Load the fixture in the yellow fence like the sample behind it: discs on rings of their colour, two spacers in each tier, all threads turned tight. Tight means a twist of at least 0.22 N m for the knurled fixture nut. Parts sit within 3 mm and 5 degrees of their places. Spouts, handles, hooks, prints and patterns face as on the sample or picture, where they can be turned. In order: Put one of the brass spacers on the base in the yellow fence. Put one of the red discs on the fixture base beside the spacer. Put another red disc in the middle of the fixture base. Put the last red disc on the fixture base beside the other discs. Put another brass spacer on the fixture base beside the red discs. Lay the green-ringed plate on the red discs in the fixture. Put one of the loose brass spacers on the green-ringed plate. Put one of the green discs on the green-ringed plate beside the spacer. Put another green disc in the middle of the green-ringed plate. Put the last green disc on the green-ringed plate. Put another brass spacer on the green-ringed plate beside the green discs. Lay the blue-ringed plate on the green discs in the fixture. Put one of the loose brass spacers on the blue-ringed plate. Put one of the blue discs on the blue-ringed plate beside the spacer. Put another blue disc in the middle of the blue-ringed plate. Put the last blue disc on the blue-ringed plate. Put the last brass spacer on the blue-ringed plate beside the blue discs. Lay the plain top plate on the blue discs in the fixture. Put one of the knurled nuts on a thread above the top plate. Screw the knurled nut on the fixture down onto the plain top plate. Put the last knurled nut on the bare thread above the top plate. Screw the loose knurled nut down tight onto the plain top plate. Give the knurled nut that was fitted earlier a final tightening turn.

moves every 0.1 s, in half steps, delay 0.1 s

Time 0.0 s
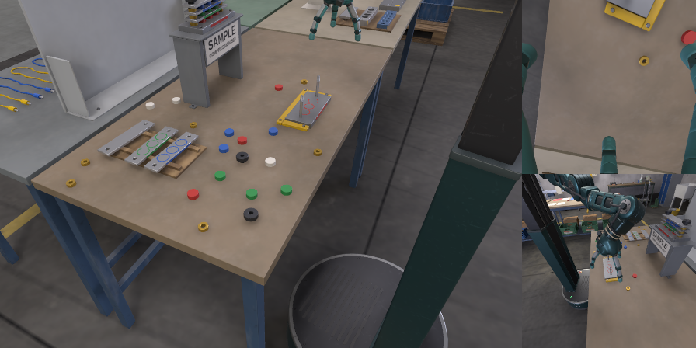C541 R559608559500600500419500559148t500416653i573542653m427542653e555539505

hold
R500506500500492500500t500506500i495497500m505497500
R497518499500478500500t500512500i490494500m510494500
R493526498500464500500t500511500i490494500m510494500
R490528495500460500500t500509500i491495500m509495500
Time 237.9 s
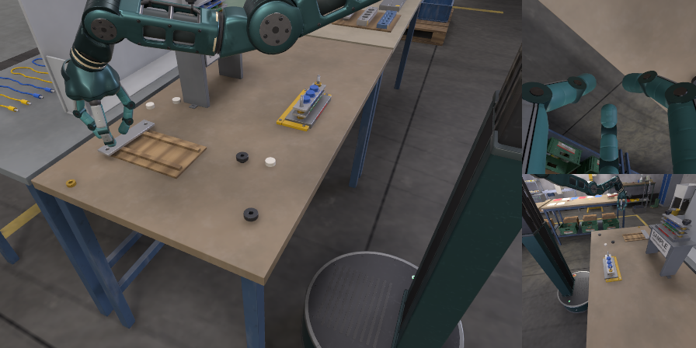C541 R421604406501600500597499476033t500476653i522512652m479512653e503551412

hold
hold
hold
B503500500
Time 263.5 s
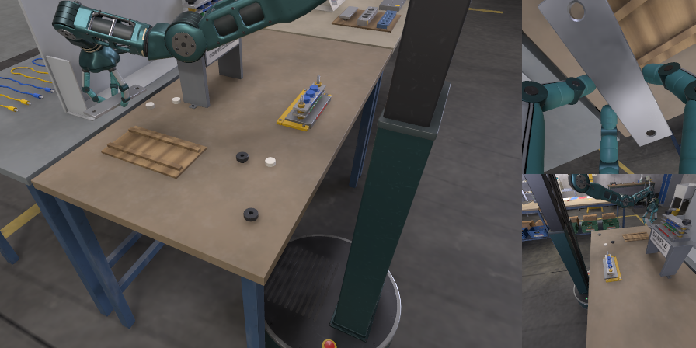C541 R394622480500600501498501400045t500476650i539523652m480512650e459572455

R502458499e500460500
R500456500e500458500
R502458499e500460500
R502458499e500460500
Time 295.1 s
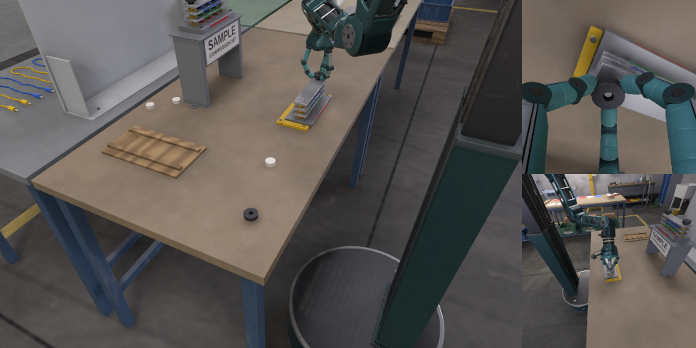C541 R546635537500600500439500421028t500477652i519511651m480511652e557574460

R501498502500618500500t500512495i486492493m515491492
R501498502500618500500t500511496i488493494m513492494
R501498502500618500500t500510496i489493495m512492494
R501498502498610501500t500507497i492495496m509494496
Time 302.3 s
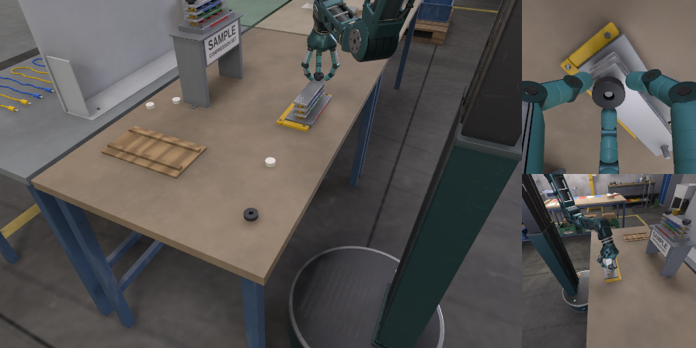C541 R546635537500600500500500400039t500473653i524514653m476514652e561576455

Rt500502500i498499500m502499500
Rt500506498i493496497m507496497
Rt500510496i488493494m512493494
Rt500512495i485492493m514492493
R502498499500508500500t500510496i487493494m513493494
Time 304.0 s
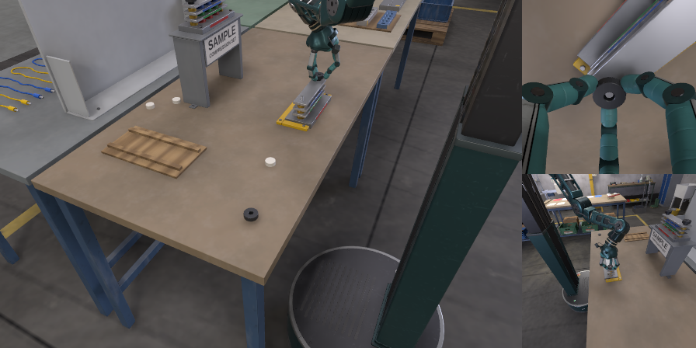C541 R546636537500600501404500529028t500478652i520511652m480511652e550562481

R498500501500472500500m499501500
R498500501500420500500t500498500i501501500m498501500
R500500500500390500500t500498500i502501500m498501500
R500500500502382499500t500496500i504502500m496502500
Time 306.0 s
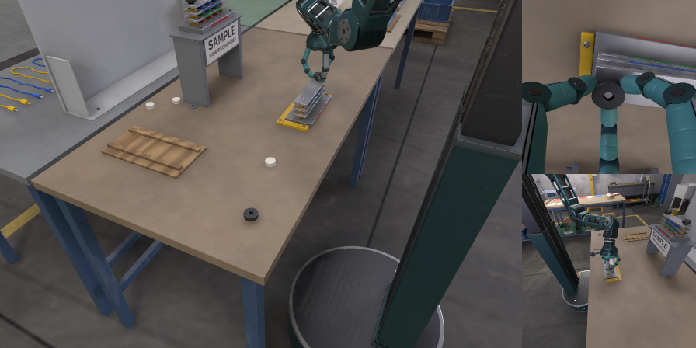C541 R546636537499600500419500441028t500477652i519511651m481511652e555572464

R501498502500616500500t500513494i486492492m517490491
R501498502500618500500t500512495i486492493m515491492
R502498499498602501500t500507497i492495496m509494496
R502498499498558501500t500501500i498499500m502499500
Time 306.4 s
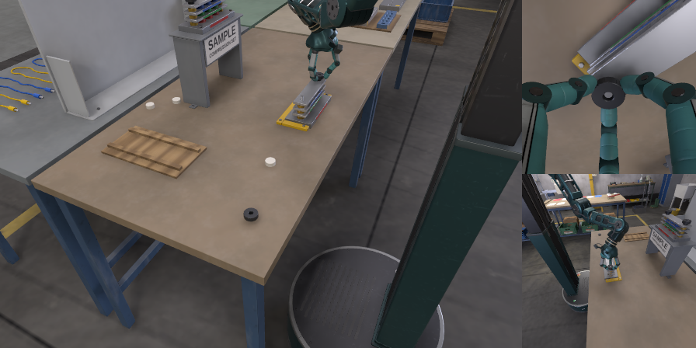C541 R546636537500600501402500519027t500477652i519511651m481511652e550563479

R502498499498504501500t500499500i501500500m499500500
R500500500498444501500t500499500i501501500m499501500
R500500500500402500500t500498499i501501499m498501499
R499500498500384500500t500498500m498501500
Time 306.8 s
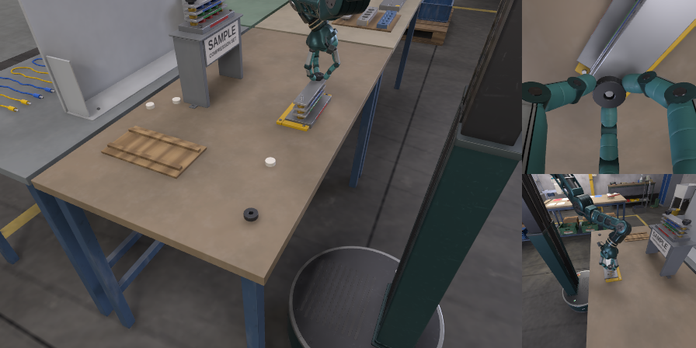C541 R546636537500600500404500529032t500476652i521512652m480512652e550561482

R499500498500382500500t500495500i504502500m495503500
R499500498500384500500t500495501i505503501m495503501
R499502498500384500500t500498500i502501501m497502500
R502502499500382500500
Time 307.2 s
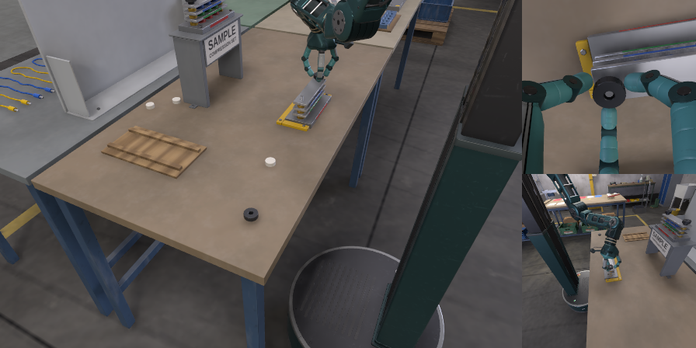C541 R546635537500600500414500449040t500471652i524514652m476514652e554571467

R502500499501384502500i500500501
R502498499501388502500
R502500499503402501500t500502500i498499500m502499500
R501500502502438499500t500503501i495497500m503498501
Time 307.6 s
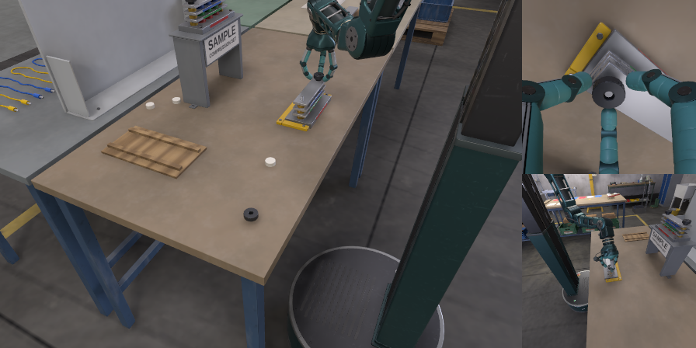C541 R546636537500600499478499402041t500471652i525515653m475515652e560576457

Rt500503501
R501500502500496500500t500504500i496498500m504498500
Rt500503499i496498499m504498499
Rt500508497i489494495m511494495
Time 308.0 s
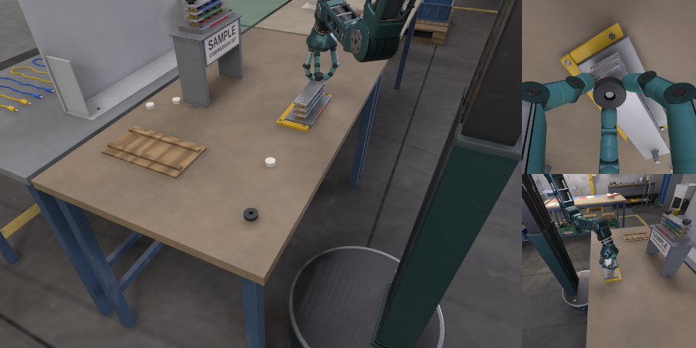C541 R546636537500600500506500400034t500475653i521512653m478513653e562577455

Rt500512495i483490491m516490492
R500500500500508500500t500508497i488493494m511494495
R500498500500544500500i489494495
R499498498500580500500
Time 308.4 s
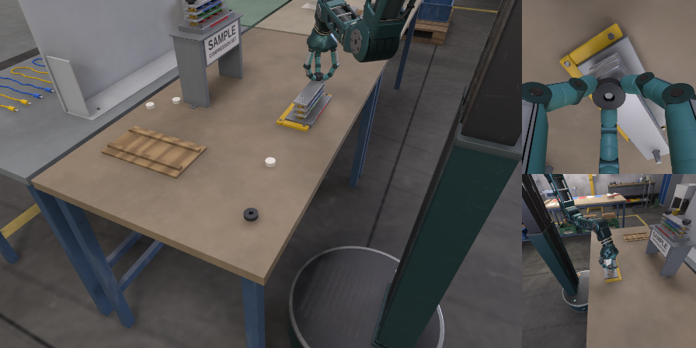C541 R546636537500600500501500400028t500478651i519511652m480511652e562577455

R497498499500604500500i490494495
R498498501500612500500i489494495m511494495
R498498501500616500500t500508496i488493494m512493494
R498498501500618500500
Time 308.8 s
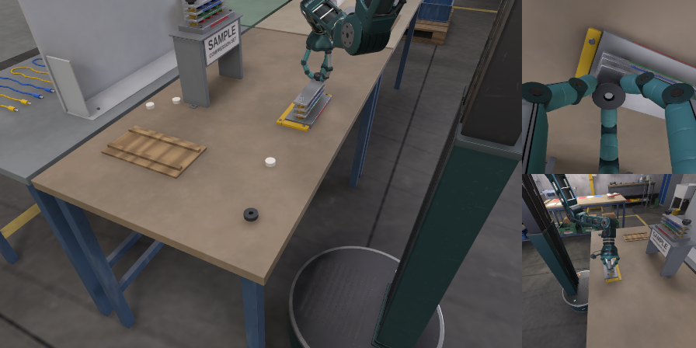C541 R546636537500600500434500425028t500478651i519511652m480511652e557574460

R498498501500618500500
R498498501500618500500t500509496i487492493m513492493
R499498503500618500500t500510496i485491492m514492493
R501498502498616501500t500509497i487492494m513493494
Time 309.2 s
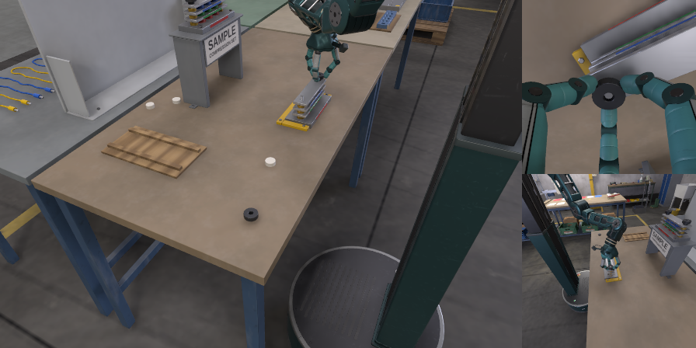C541 R546636537500600501400500498028t500478651i519511652m480511651e551567473

R501496502498582501500t500504499i494497498m505497498
R501498502t500499500i501500500m499500500
R501498502501472502500t500499500
R500500500501420502500t500498500i501501500m498501500
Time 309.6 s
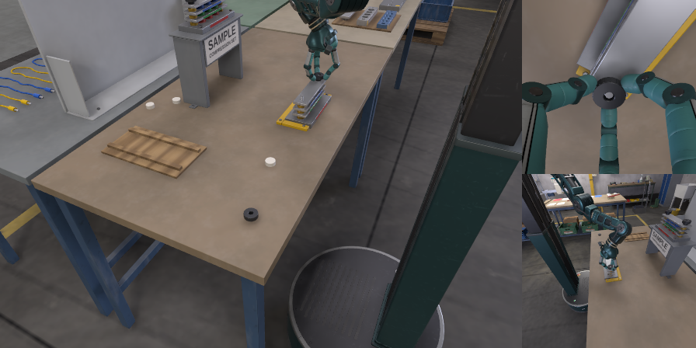C541 R546636537501600500409500542031t500477652i521512652m480512652e549559484

R499500498500390500500t500498499i501500499m497501500
R499500498500382500500t500495499i503502499m495503500
R499500498500382500500t500494500i505503499m495503500
R499502498500384500500t500498501i503502500m498501500
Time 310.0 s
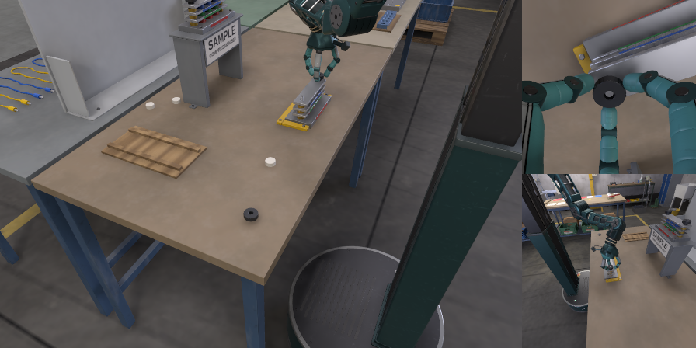C541 R546635537500600500405500468037t500473651i523513652m476514652e552568472

R501502497500382500500i501501501m499500501
R502500499502384499500t500501501
R502500499502386499500
R502500499502392499500
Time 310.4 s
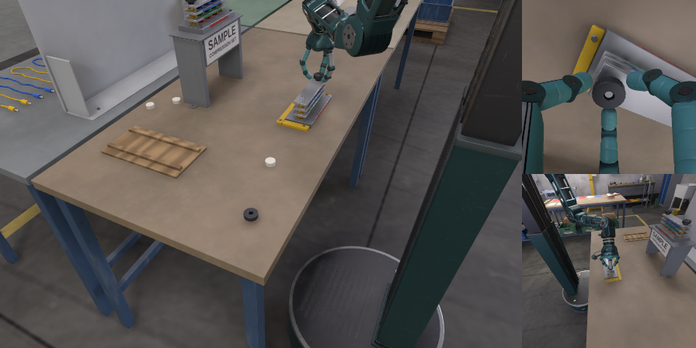C541 R546636537500600500459500409042t500472652i525515652m475515653e558575459

R501500502502418499500t500504500i496497500m505497500
R501500502500458500500t500505500
R500500500500512500500i495497500m505497500
R501500497500562500500t500502499i496498498m504498498
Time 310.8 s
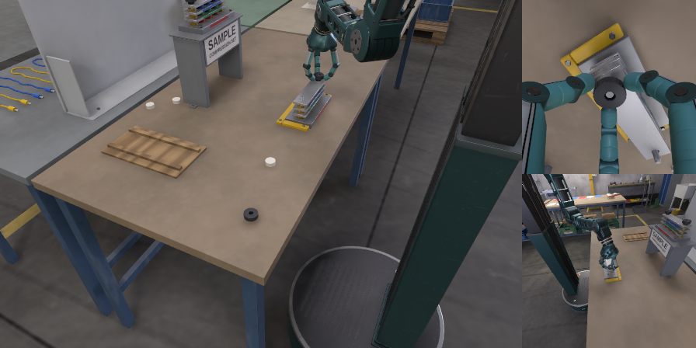C541 R546636537500600500505500400034t500475652i522513653m478512653e562577455

R499500498500594500500t500508497i489494495m511494495
R500500500500610500500t500511495i487492493m514492493
R501500502500616500500t500513494i486492493m516491492
R501500502500618500500t500514494i486491493m516490492
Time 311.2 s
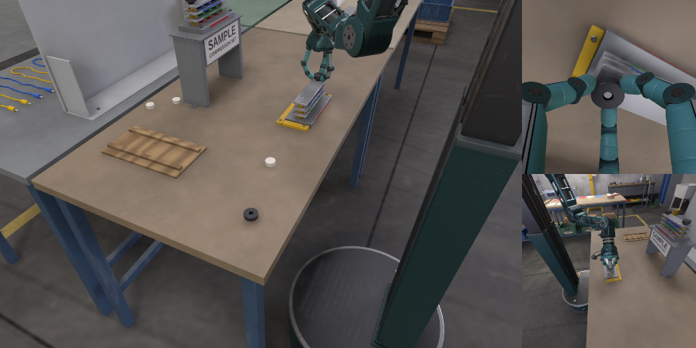C541 R546636537500600500442500419028t500477652i519511651m481511652e558575459

R501498502500618500500i485491493
R501498502500618500500i485491492m517490491
R501498502500616500500
R501498502500616500500
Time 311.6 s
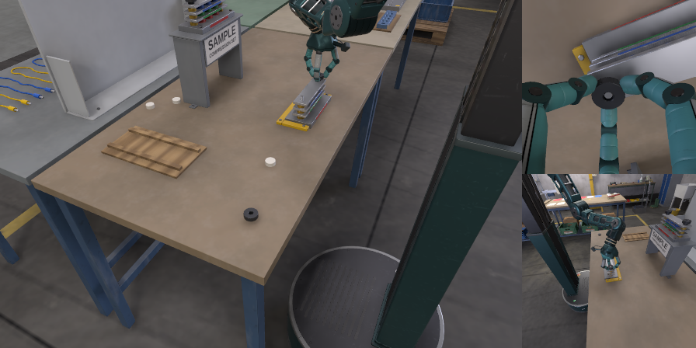C541 R546636537500600501401500488028t500477651i519511651m481511652e552568471

R501498502498600501500t500508497i491494496m510494495
R503498501498560501500t500501499i498499499m502499499
R502498499498510501500t500499500i501500500m499500500
R500500500501460502500t500499500i501501500m499501500
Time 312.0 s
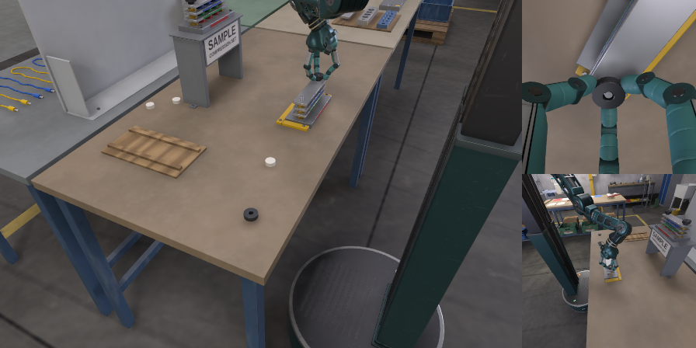C541 R546636537501600500410501543030t500477651i520511652m480511652e549559484

R500500500501426502500t500498500i501500500m498501500
R499500498500412500500t500498500i501501500m498501500
R499500498500410500500t500498500i501500499m498501500
R500502500500412500500m498501500
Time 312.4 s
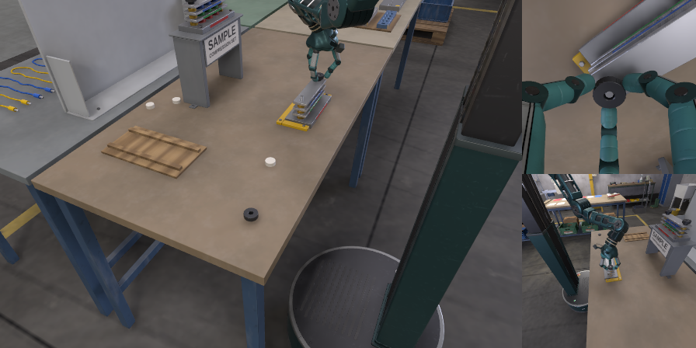C541 R546636537500600500400500494034t500474652i522513652m478513652e550565477

R500502500500412500500t500498500i502501500m498501500
R500500500500412500500i502501501m498501500
R501500497502424499500t500503501i498499502m503498501
R502500499502456499500t500503501i498499501
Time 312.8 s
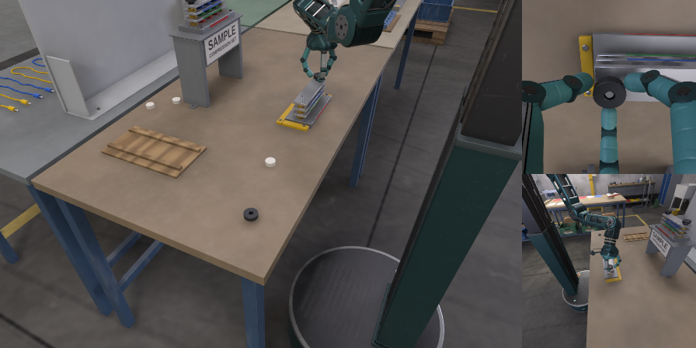C541 R546636537500600500422500437038t500472652i523514652m476514652e554572466

R500500500500484500500t500504500i496498500
Rt500501500m502499499
Rt500504498i493496497m507496496
Rt500505498i492495496m508495496
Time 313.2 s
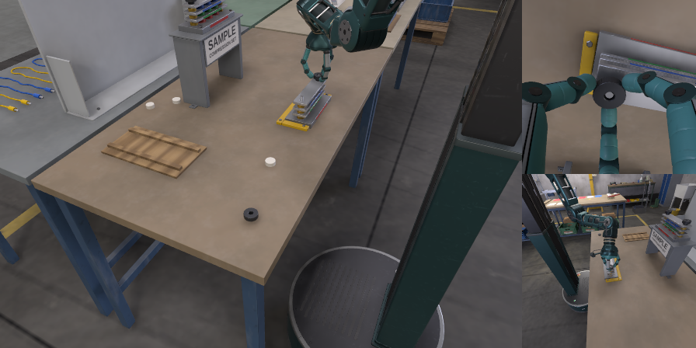C541 R546636537500600500431500428032t500476652i521512653m479512653e556573462

hold
R500500500500514500500t500506497i490494495m510494495
R500500500500546500500t500507497i489494495m511494495
R500500500500574500500i489493495m511493495
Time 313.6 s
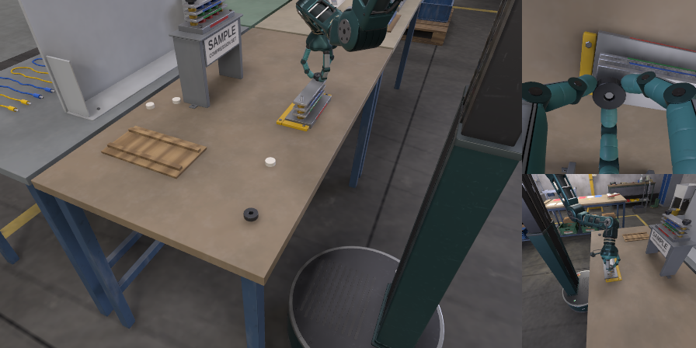C541 R546636537500600500426500433030t500477651i520512652m480512652e556573463

R500498500500586500500t500508497i488493494m513493494
R500498500500588500500i487493494
R500498500500588500500
R500498500500588500500t500509497i487492494m513492494
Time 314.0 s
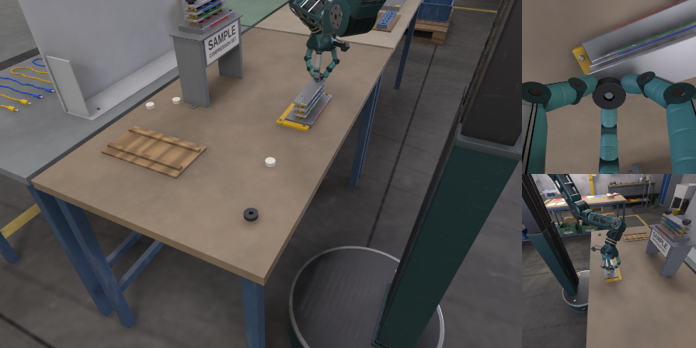C541 R546636537500600500401500487029t500477651i520511651m480511652e552568472

R500498500500588500500t500508497i488493495m512493494
R500498500500576500500t500505498i493496497m508496497
R500498500500544500500t500501500i499499500m501499500
R500498500500516500500t500499500i501500500m499500500
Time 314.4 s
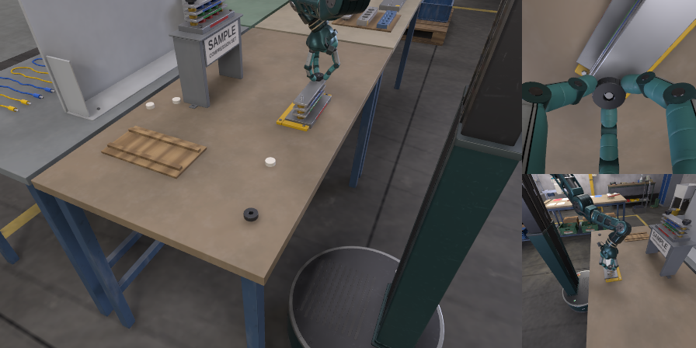C541 R546636537500600500409500542029t500477651i520511652m480512652e550560483

Rt500498500i501501500m499501500
R500500500t500498499i501501499m498501499
Rt500497499i502501499m498501499
Rt500496500i504502500m496503500
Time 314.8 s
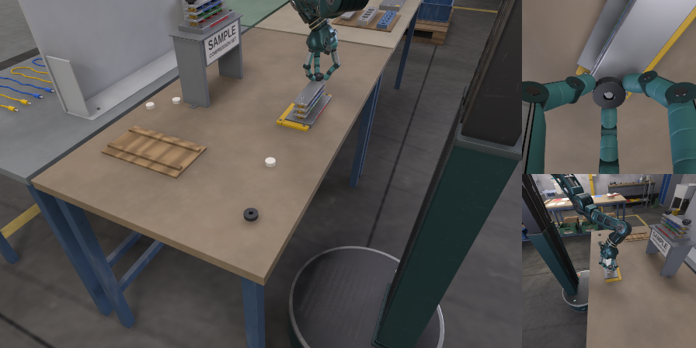C541 R546636537500600500410500544034t500475651i522513652m478513652e549559485

Rt500496501i505503501
R500500500500484500500t500496501m496502501
R500500500500442500500
R499500498500404500500
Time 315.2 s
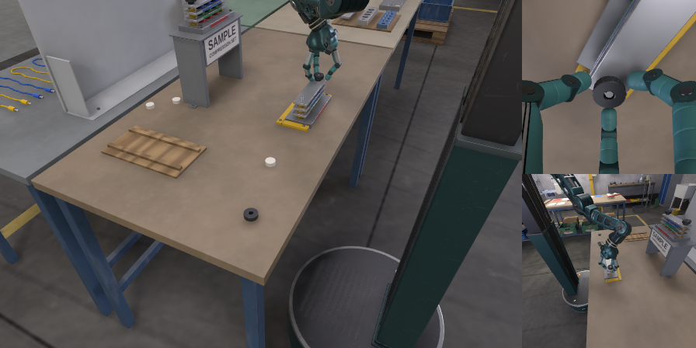C541 R546636537500600500407500537044t500470652i526515652m474515652e550559484

R499500498500386500500
R499492498500400500500
R500478496500442500500
R495468487502478499500i499499500m501499500
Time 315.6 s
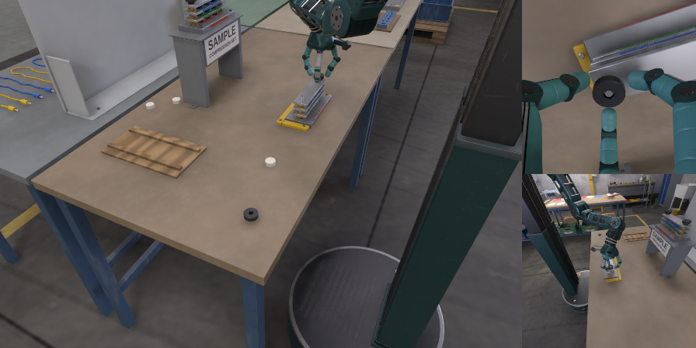C541 R546635537500600500406500467045t500469652i527515652m473515652e552568471

R483474461502488499500t500503499i494497498m506497498
R472486431500482500500t500499500i499500500m501500500
R464494409500476500500t500503500i496497499m504497499
R460496398500472500500t500500501i502501501m498501501
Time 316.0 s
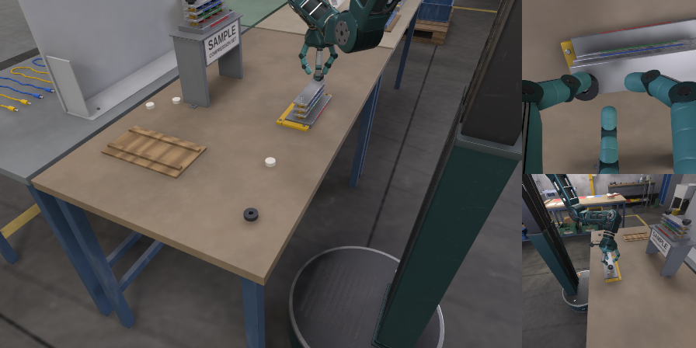C541 R542630527500600501410500456040t500470652i524514652m476514652e554573461

R458498394498470501500
R458500394498470501500
R459502396498472501500
R459502396498472501500
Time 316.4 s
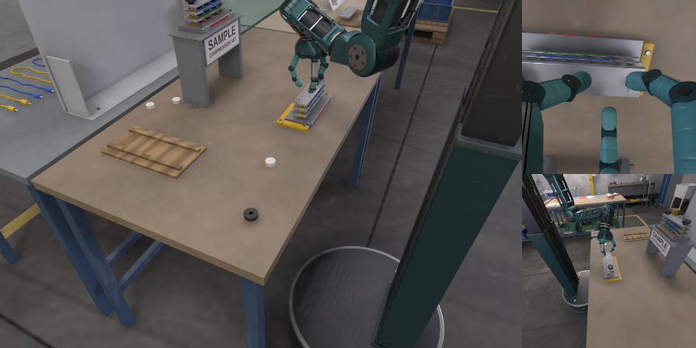C541 R533630506500600501422501438042t500470652i525514652m475514652e558579444

R457502396498470501500
R456504395498470501500
R456506395498470501500
R459506396498470501500
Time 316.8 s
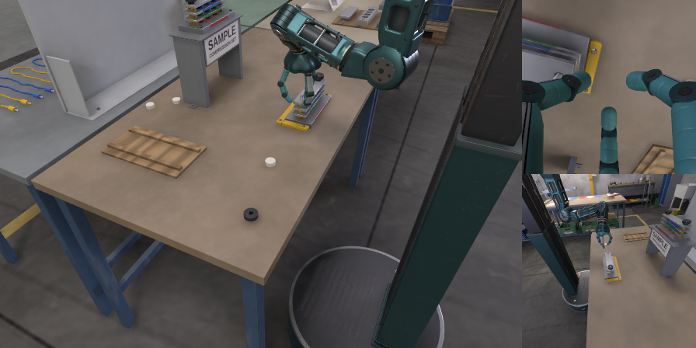C541 R525630484500600501436501423042t500470653i525515652m475515652e565580432

R457506396498470501500
R457508396498472501500
R456510395498472501500
R455510395498472501500
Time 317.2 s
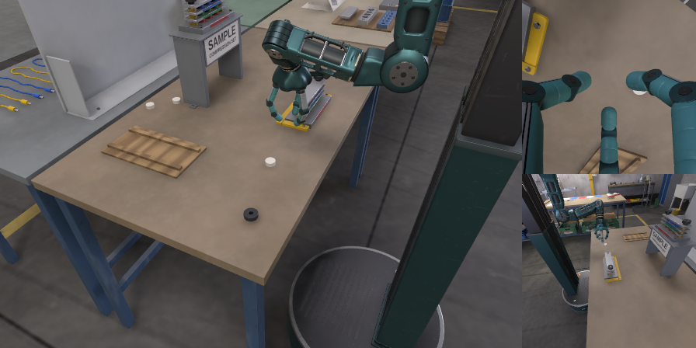C541 R517631463501600501454501411042t500470653i525515652m475515652e571580429

R455510395498470501500
R455512395498470501500
R456512395496470501500
R456514395496472501500
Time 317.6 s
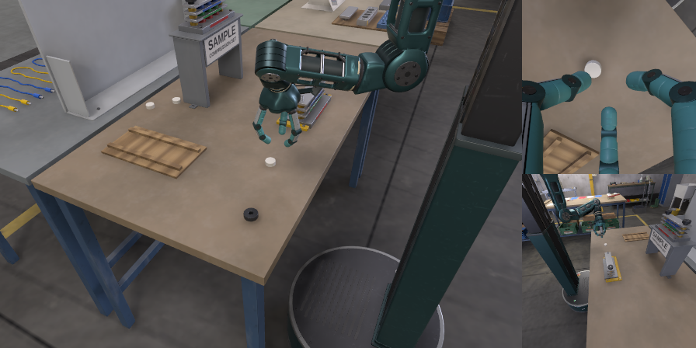C541 R508633441500600502474502404042t500470653i525515652m475515652e569580430

R455516395497472499500
R455518395497472499500
R455520395498470501500
R458526398498472501500
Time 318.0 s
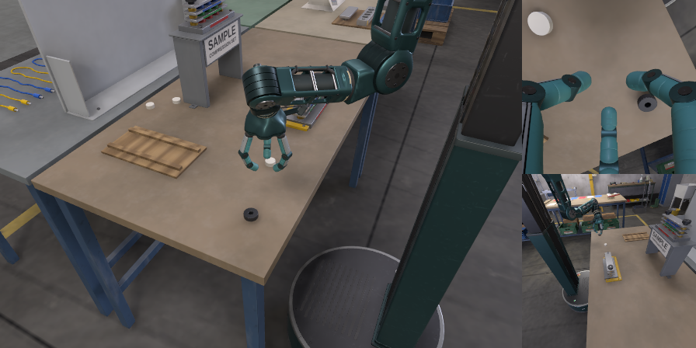C541 R499637420500600501494501400042t500470653i525515652m475515652e560580427

R461530401498472501500
R467534416498476501500
R477536444498484501500
R487530471498492501500
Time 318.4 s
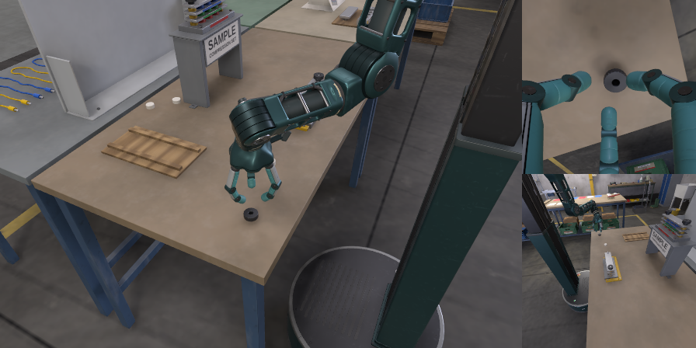C541 R492643401500600501512501401042t500470653i525515652m475515652e550578419

R496516489
hold
R501500502
hold
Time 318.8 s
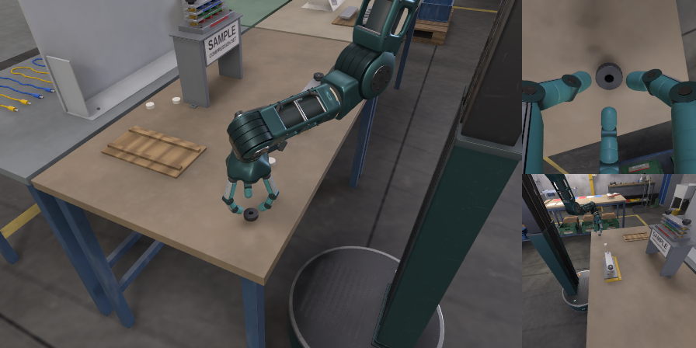C541 R491646399500600500514500401042t500470653i525515652m475515652e547577417

R500504500
R501516502
R501526502
R501536502
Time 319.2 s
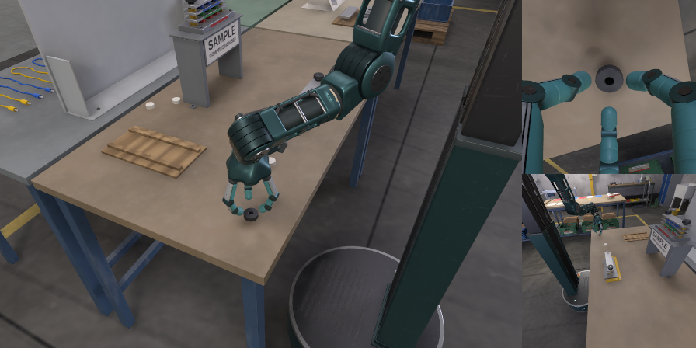C541 R491649399500600500514500401042t500470653i525515652m475515652e547577417

R501536502t500505500i496498500m504498500
R503530501
R500518500t500505500i496498500m504498500
R499508498t500505500i496498500m504498500
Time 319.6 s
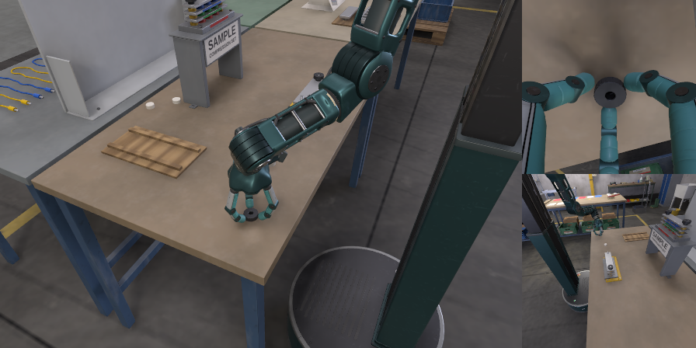C541 R491655399500600500514500401035t500475653i522513652m477513652e546577416

Rt500505500i496498500m499500500
Rt500505500i500500499
Rt500503498i496497498m505497498
R500494500t500505497i491495496m510494496
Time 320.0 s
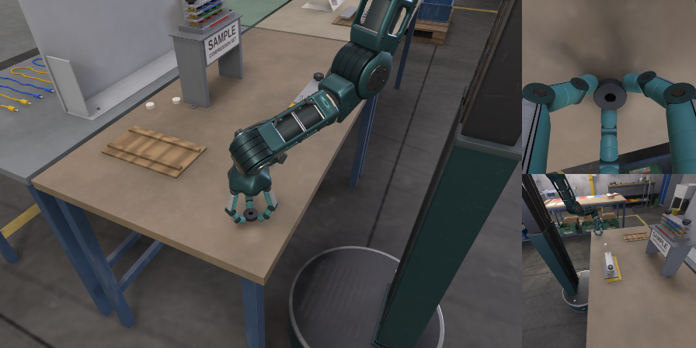C541 R491656399500600500514500401032t500479653i521512653m477513653e546576416

R500480500i491495497m509495497
R502466506t500505498i491495497m509495497
R507458519t500506498i490494496m510495496
R514454537500498500500t500507497i489494495m511494495
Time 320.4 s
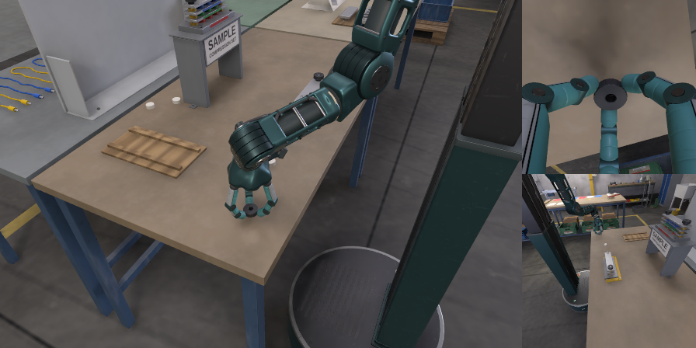C541 R491651400500600500514500401029t500479652i520512652m479512652e547577417

R520454559500496500500t500508497i488493494m512493495
R528458575t500509496i486492493m514493494
R531464582500496500500
R532468586m514492493
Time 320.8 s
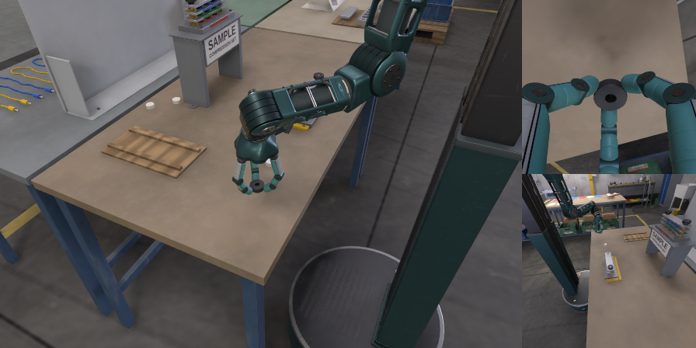C541 R496642412500600500516500401028t500480652i520512652m479512652e556579424

R532472586502496499500
R532474586502496499500
R530474587502496499500
R530476587500496500500
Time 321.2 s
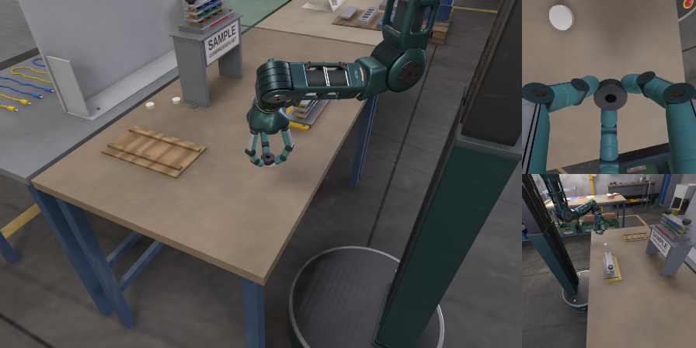C541 R502636430500600500519500402028t500480652i520512652m479512652e568580430

R532478586500496500500
R533478588502496499500
R533478588503496501500
R533480588503496501500
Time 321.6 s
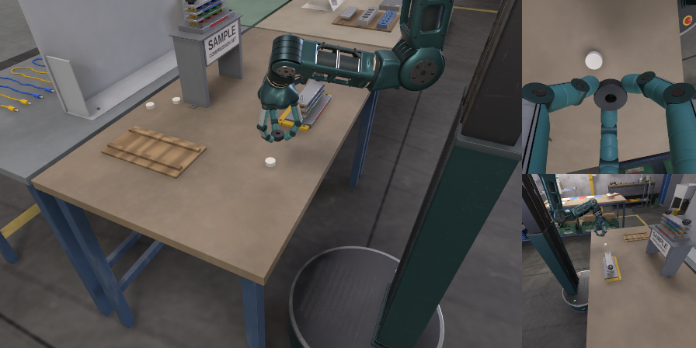C541 R509631448500600499522499402028t500480652i520512652m479512652e577580430

R532482586502496499500m514493494
R533482588502496499500m514493494
R531482589502496499500m514493493
R532484591502496499500m515493493
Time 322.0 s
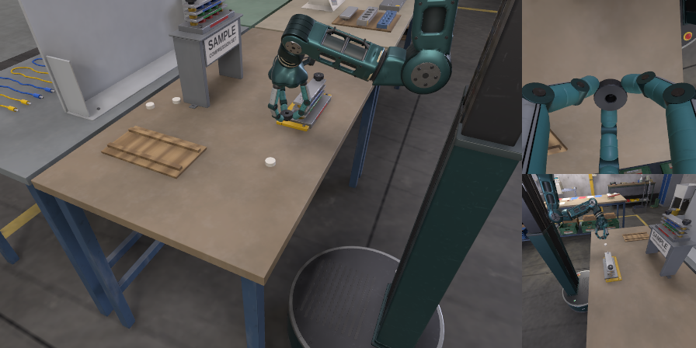C541 R516628466500600500525499403028t500480652i520512652m479512652e581579426

R531484589502496499500m515493493
R533486590500496500500m514494494
R533486588500496500500m515494494
R533488588502496499500m515494494
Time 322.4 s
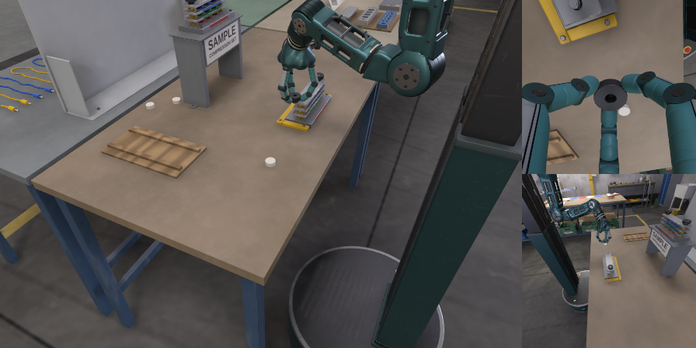C541 R522625485500600499528499404028t500480652i520512652m479512652e575580423

R528492581502496499500i486491493m515494493
R526496569502496499500i486491493m515494493
R519502551i486491493m515494493
R512504532i486491493m515494493
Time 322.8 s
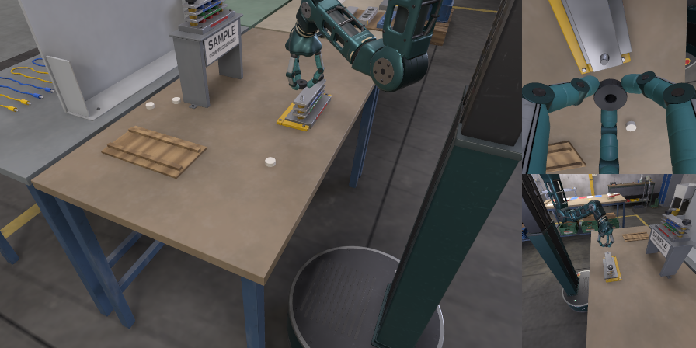C541 R528623500500600500530499405028t500480652i520512652m479512652e568580429

R506502515m515494494
Ri486491493m515494494
Ri486491493m515494494
Ri486491493m515494493
